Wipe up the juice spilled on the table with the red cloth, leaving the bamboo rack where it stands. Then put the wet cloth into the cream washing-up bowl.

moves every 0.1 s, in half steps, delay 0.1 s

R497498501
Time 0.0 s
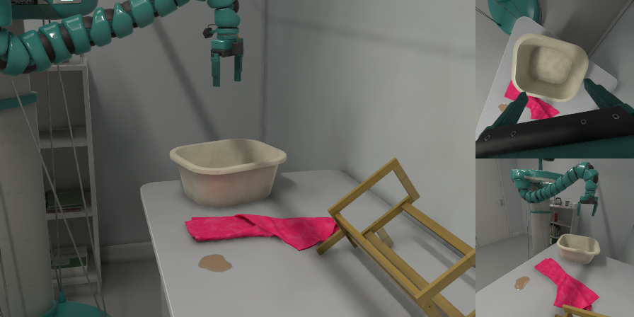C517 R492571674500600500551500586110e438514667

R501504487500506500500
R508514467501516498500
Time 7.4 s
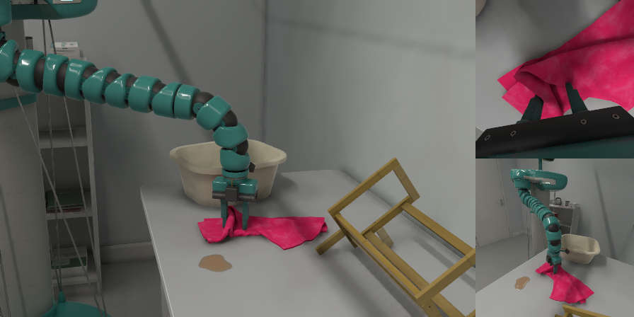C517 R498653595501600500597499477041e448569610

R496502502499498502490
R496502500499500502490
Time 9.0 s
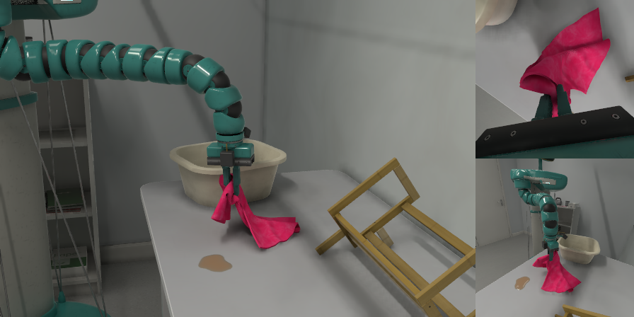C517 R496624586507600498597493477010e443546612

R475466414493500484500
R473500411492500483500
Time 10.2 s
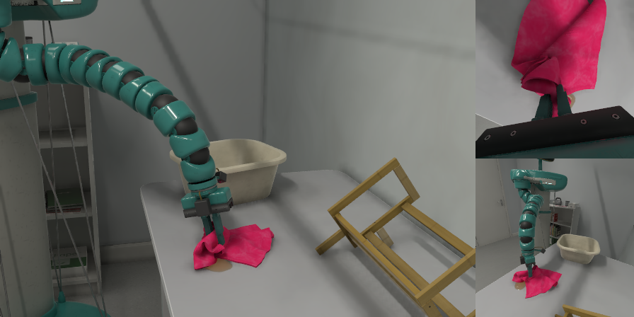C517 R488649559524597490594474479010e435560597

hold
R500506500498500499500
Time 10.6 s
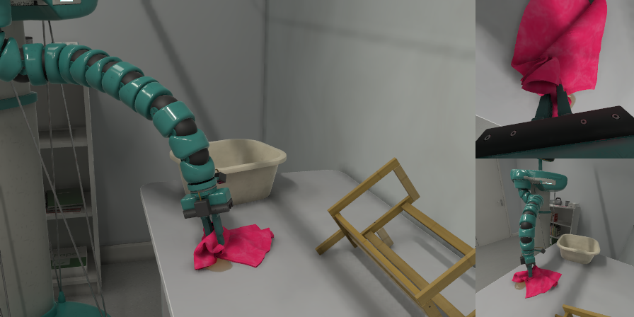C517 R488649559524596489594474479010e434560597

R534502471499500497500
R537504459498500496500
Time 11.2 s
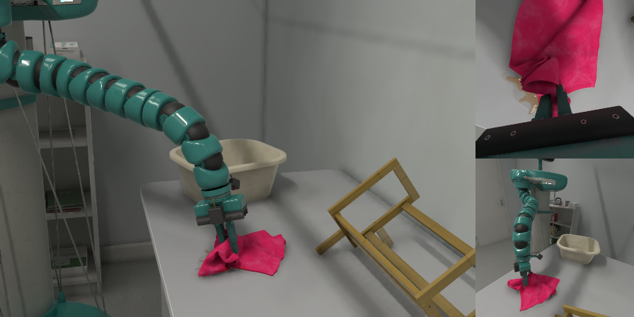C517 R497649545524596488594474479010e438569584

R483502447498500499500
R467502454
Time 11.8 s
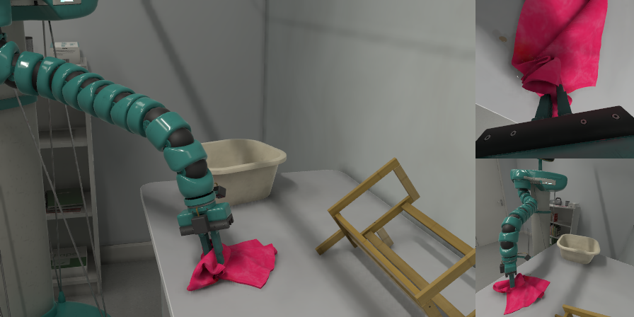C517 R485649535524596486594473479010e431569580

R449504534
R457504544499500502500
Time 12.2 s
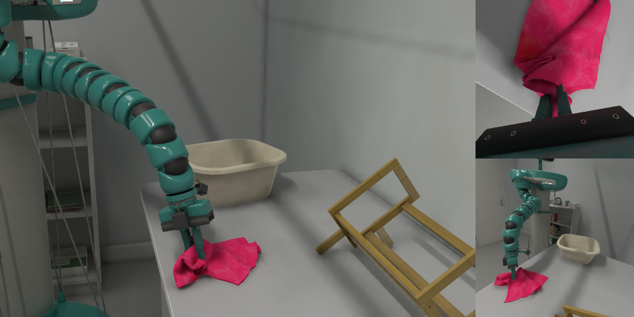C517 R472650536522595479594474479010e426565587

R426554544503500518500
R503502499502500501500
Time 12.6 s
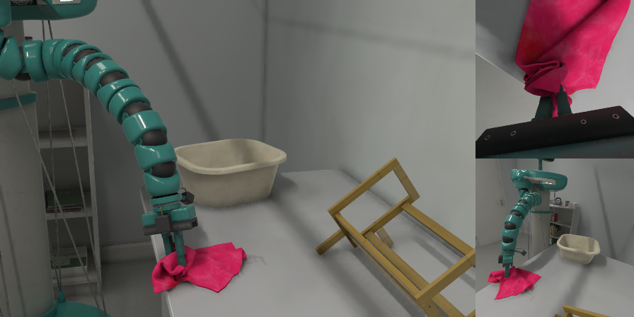C517 R468650533519595473595476480010e426557584

R496510495501500498500
hold
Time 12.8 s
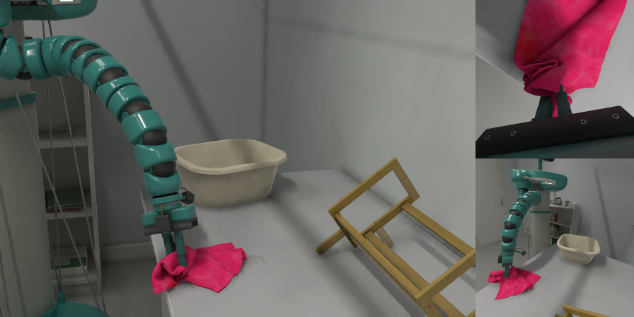C517 R468650533519595474595475480010e425556583

Re498526511
hold
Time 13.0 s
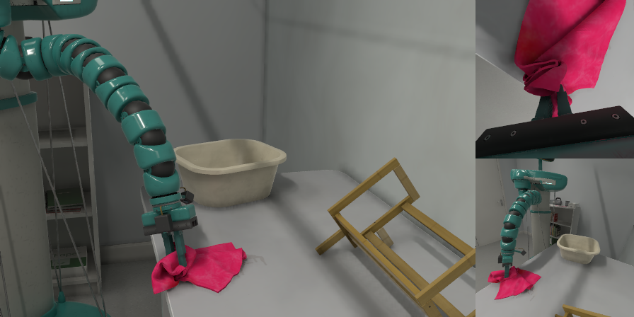C517 R468650533520595474595475480010e425556583

Re501530514
hold
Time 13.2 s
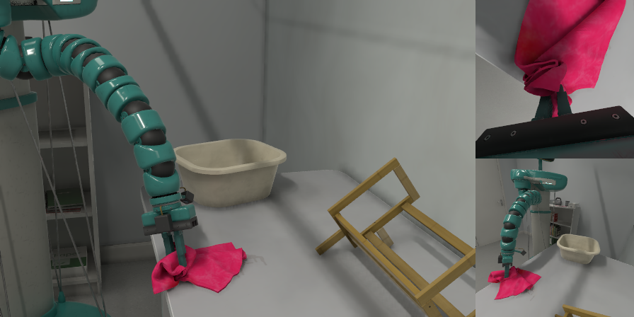C517 R468650532520595474595475480010e425556583

hold
hold
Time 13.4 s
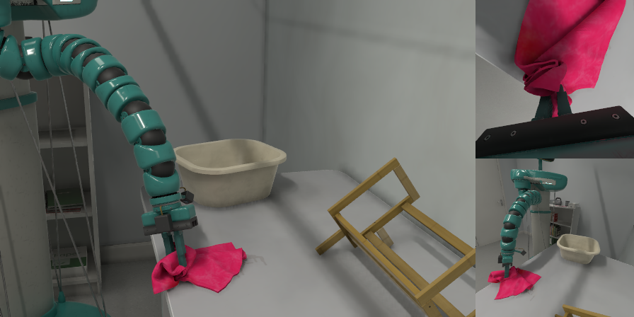C517 R468650532520595474595475480010e425556582

hold
R507508511505502503500e511522513
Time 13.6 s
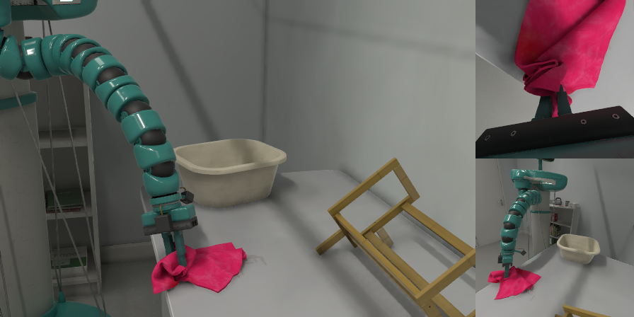C517 R468650532520595474595475480010e425556582

R519508526511500505500e522520506
R532508540515498507500e531508500
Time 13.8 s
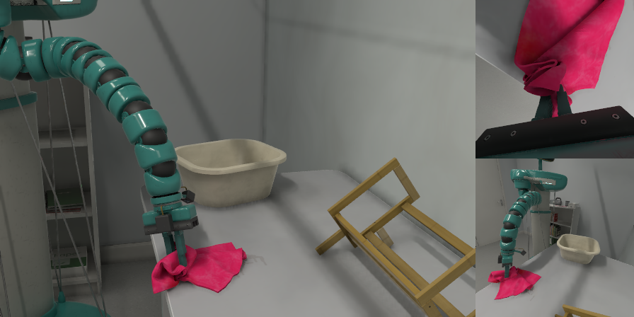C517 R468650533518595477595477478010e426557583

R532508548519498507500e530502493
R526508549519500507500e526504495
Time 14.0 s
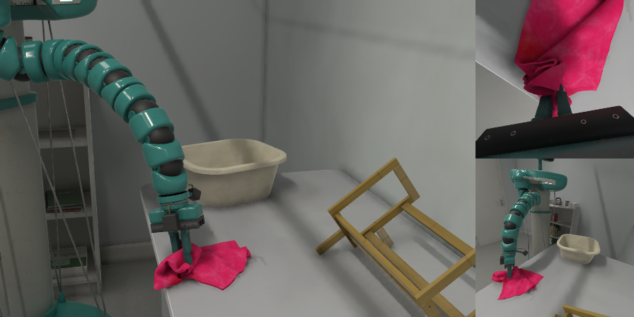C517 R471650537516597482595480478010e428558584

R517508548516500508500e523500493
R511506535511498505500e515504495
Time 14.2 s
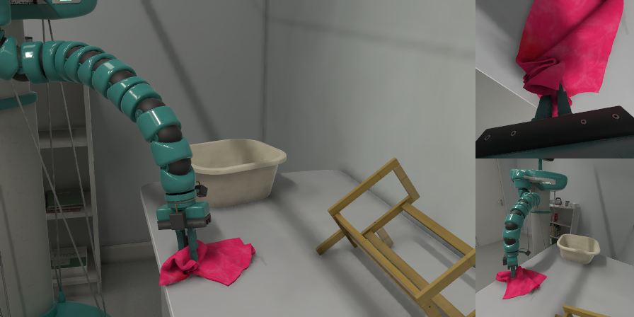C517 R474650542513598488596485476010e432557583

R505506519e505504499
hold
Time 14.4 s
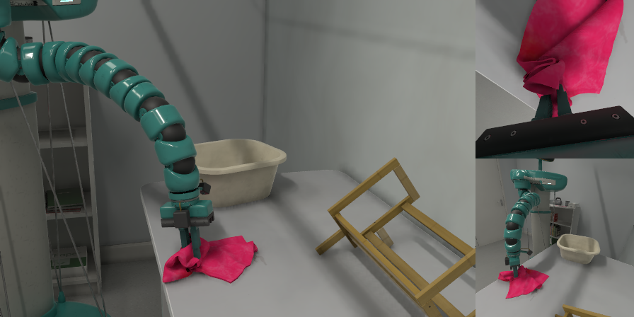C517 R475650544512599490596486477010e433557583

hold
hold
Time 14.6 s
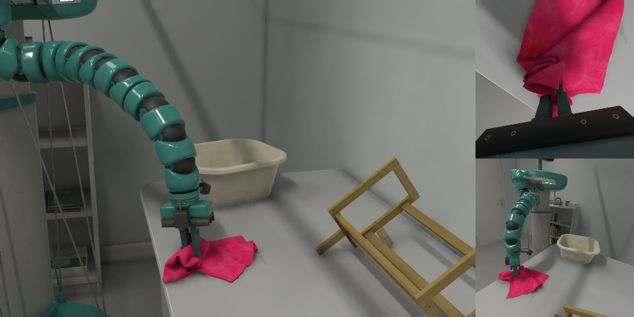C517 R475650544512599490596486477010e433557583

R501506514503500502500
R500506538509500505500
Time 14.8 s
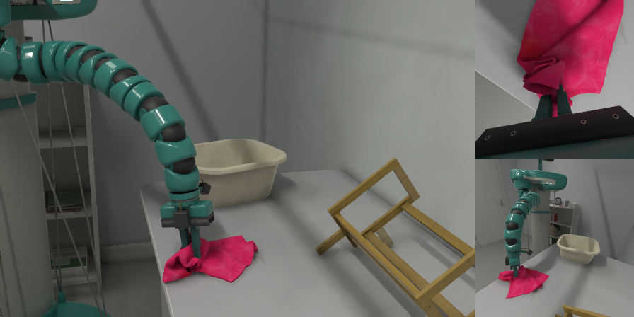C517 R475650544512599490596486477010e433557583

R500504561513500506500
R506502567
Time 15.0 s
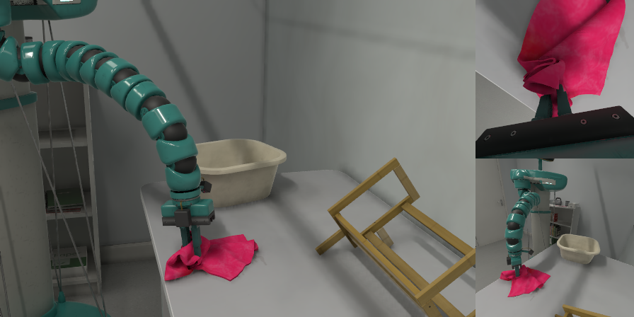C517 R475650549511599494596488476010e433556585

R515502560505498503500
R526500549
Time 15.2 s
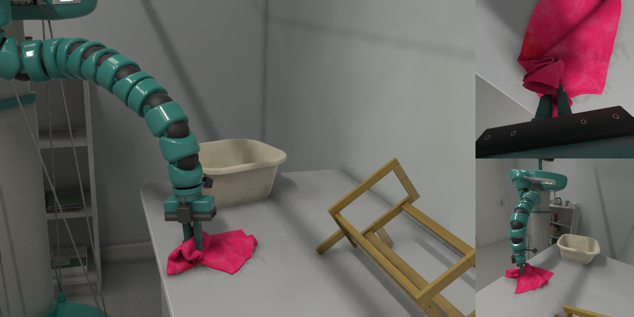C517 R476650555510599496597489476010e434555588

R538500537501500498500
R549502520500500496500
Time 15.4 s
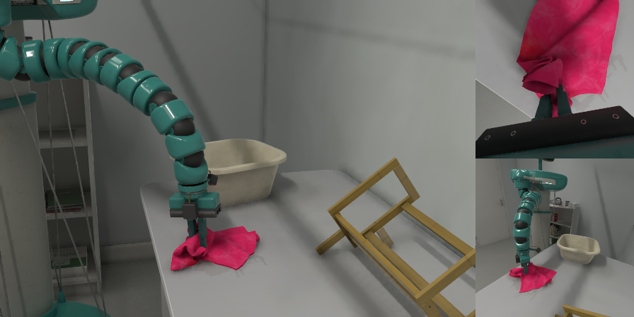C517 R480650559510599496597489476010e436555591

R550502502499500495500
R549502485497500493500
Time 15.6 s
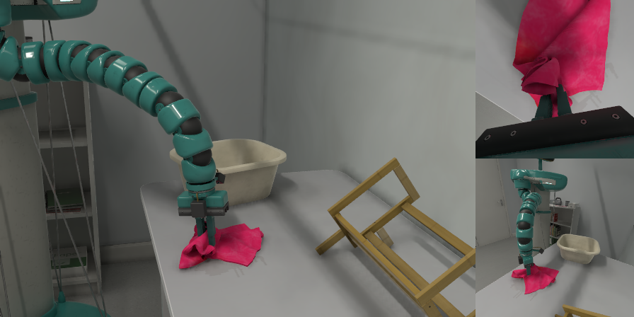C517 R485650559511599496596488477010e439558591

R546502474498500492500
R536504464496500491500
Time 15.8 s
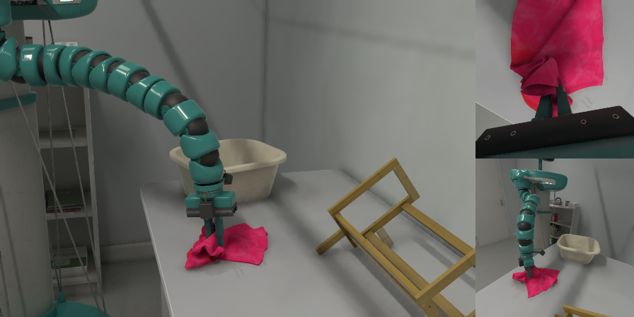C517 R489650557513599495596486477010e440559590

R524502456
R513502452496500495500
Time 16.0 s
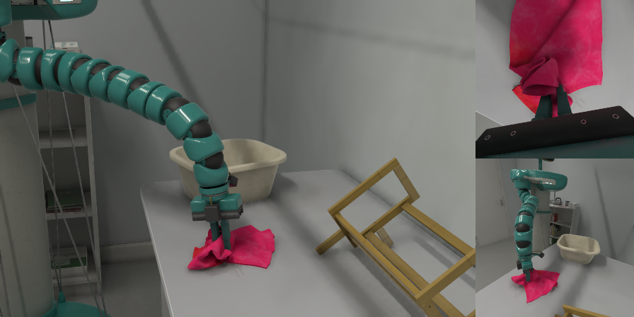C517 R493649552516599494596483477010e440565585

R500506451
R485502456
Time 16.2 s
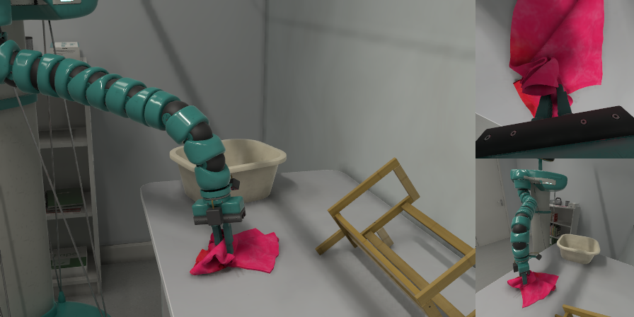C517 R493650546517598493596482477010e439568581

R470504465497500501500
R466504494498500503500
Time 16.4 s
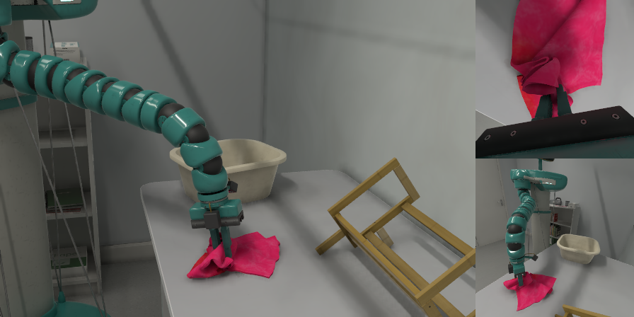C517 R491650542517598493596482478010e437568579

R468504522501502505500
R477504545
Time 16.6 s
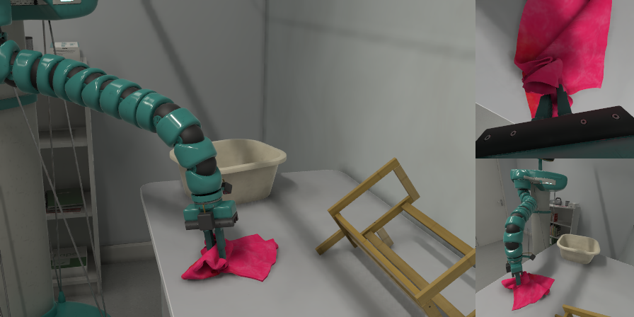C517 R487650543516598493596483477010e436566581

R490500555503500507500
R499502560
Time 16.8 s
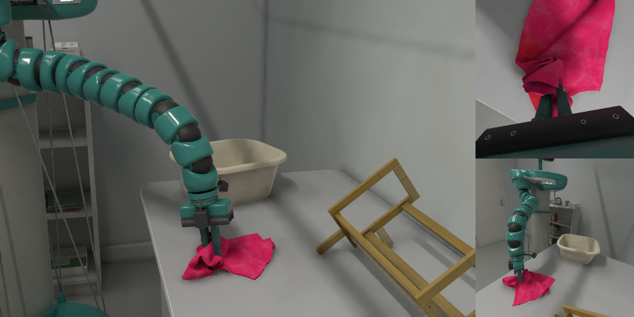C517 R486650548515599493596484476010e437564585

R499504556
R499502537503500502500
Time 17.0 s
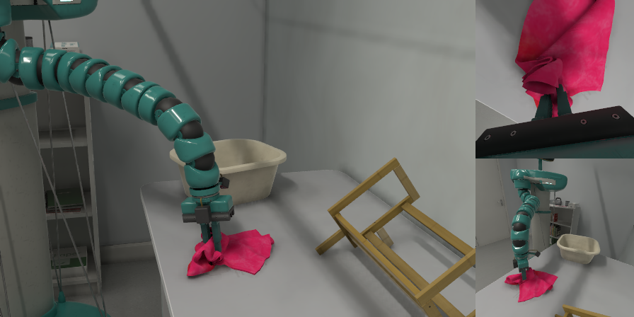C517 R486650554514599494596485476010e437562589

R500500519
hold
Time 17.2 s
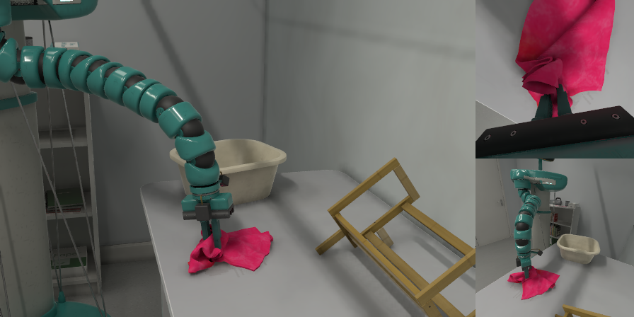C517 R486650555514599495596486476010e438562590

hold
hold
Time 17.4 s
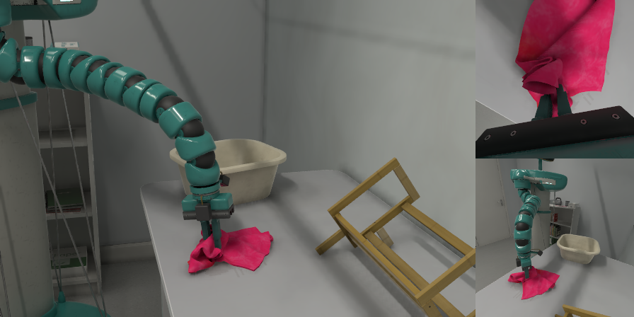C517 R486650555514599495596486476010e438562590

hold
R500494504500500500500
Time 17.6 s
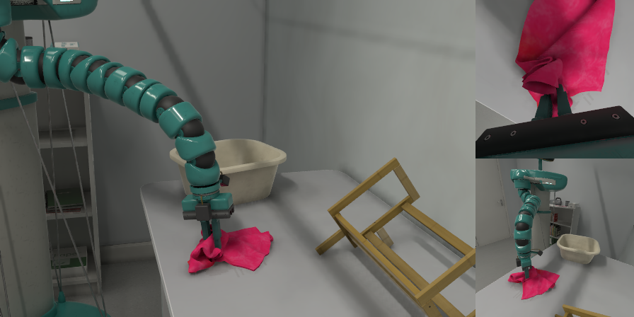C517 R486650555514599495596486476010e438562590

R508474514502500501500
R516450528
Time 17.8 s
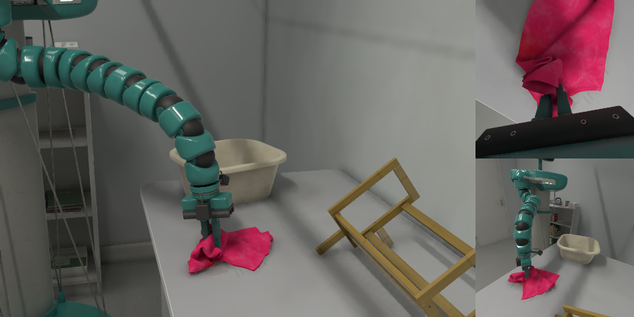C517 R486648556513599495596486476010e438560590

R521424539501498503500
R522406541501498503500
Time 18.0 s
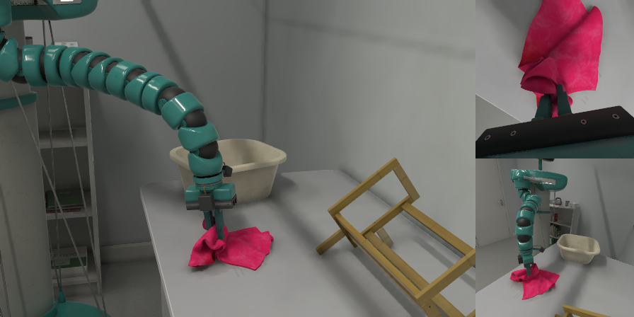C517 R489640560513599496596486477010e438555594

R522402544501500503500
R523404547
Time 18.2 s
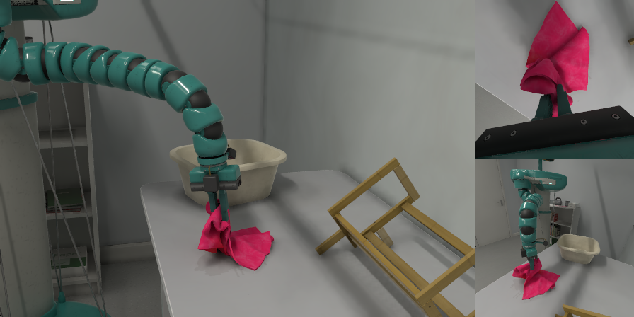C517 R490632563513599496596487477010e439552596

R524402550502500501500
R521402550
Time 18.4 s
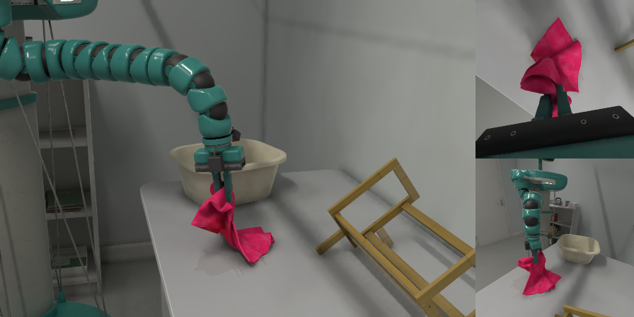C517 R494619569513599496596486477010e440544602

R519404554
R521404555500500500500
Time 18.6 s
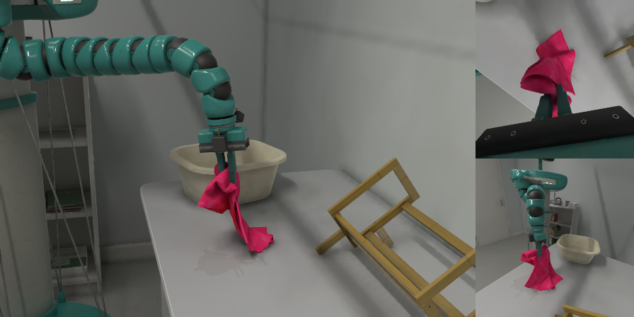C517 R496609575513599497596487477010e440540606

R517408557499500497500
R517408560500500496500
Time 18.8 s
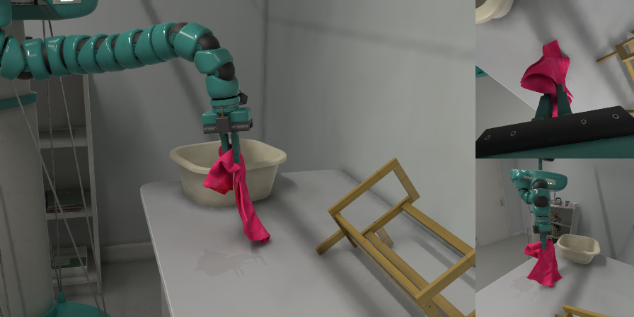C517 R498599580514599497596485477010e441536611

R515408563500500496500
R514408565500500496500
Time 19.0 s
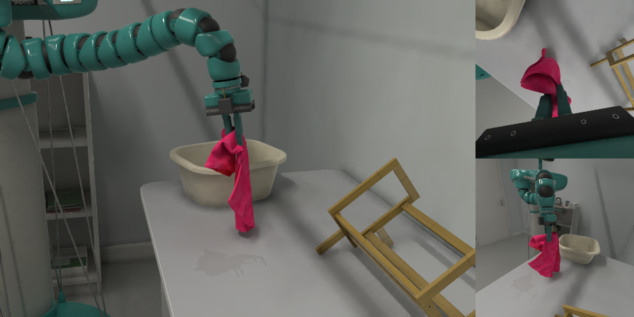C517 R499589587516599497596483477010e440531615

R513410567500500493500
R510412567501500491500
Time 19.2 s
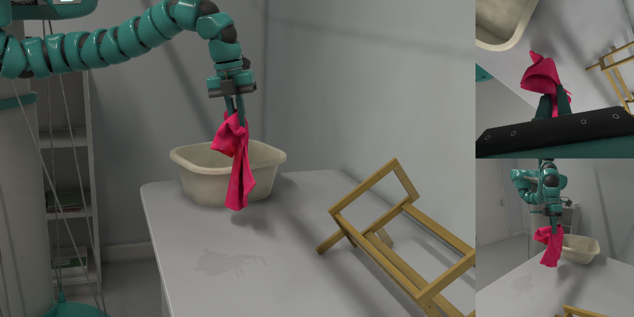C517 R501580594519598497595481477010e440527620

R509412566501500491500
R507418565502500492500
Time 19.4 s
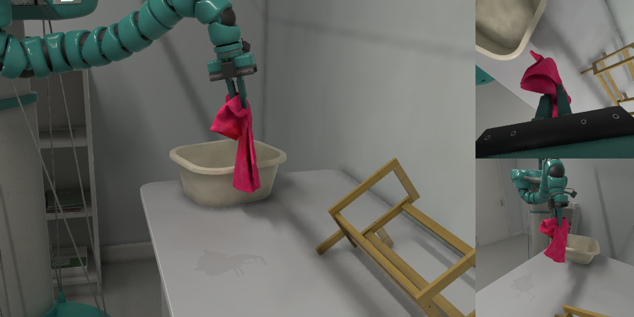C517 R502570601523597497595477477010e440524625

R507430558502500492500
R502448543501500494500
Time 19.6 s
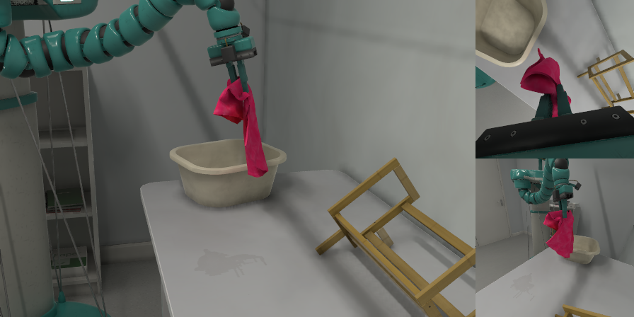C517 R503562607526597498594475476010e439520629

R499472525
hold
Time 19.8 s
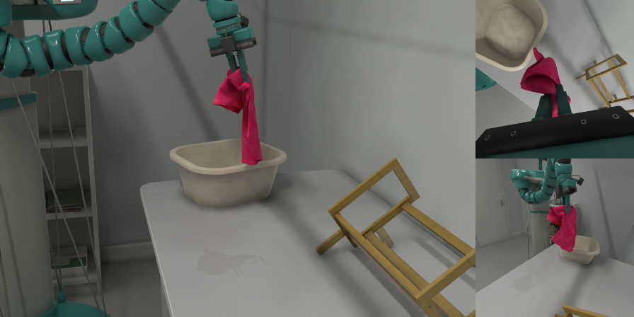C517 R502559610527596498594474476010e439518631

hold
R500496500
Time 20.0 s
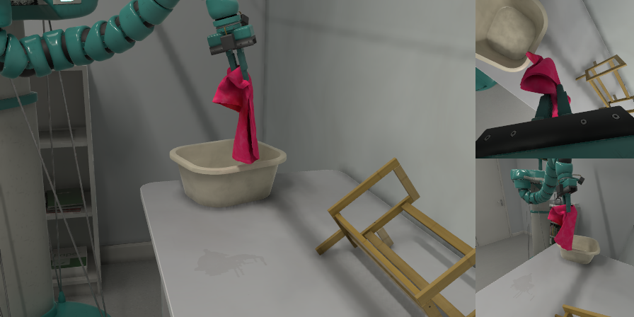C517 R503559610526596498594474476010e439518630

hold
hold
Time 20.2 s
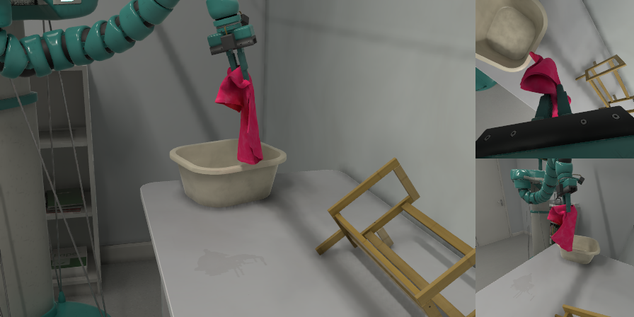C517 R503559610527596498594474476010e439518630

hold
hold
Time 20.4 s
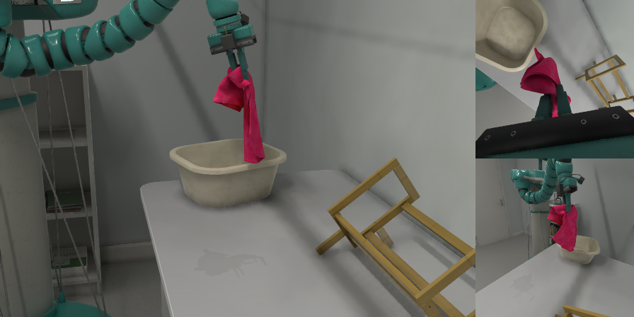C517 R503559610527596498594474476010e439518630

hold
hold
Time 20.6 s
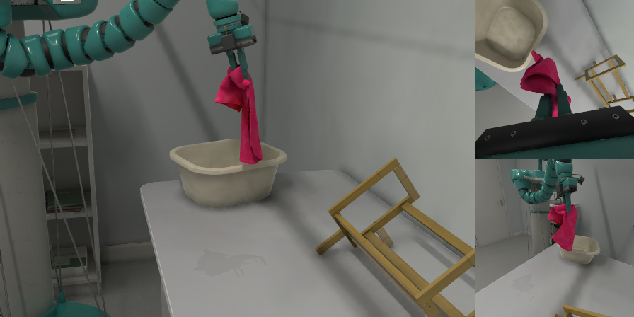C517 R503559610527596498594474476010e439518630

hold
hold
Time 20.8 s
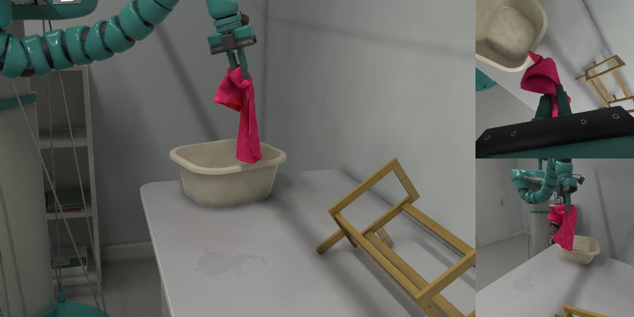C517 R503559610527596498594474476010e439518630

hold
hold
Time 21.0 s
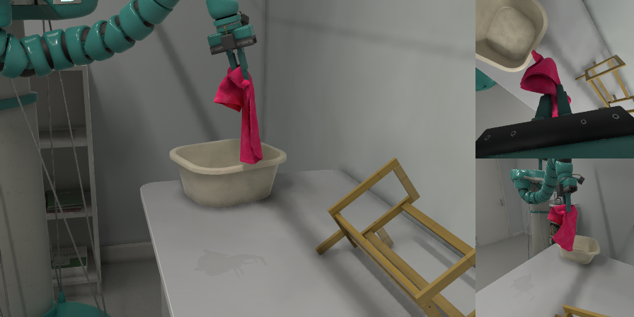C517 R503559610527596498594474476010e439518630

hold
hold
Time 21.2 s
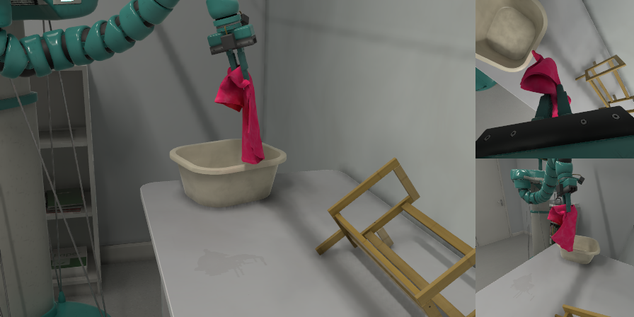C517 R503559610527596498594474476010e439518630

hold
hold
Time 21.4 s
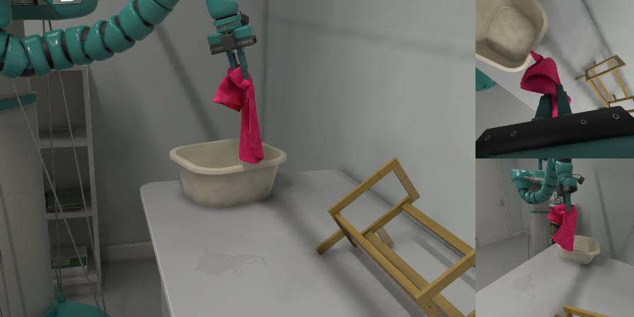C517 R503559610527596498594474476010e439518630

hold
hold
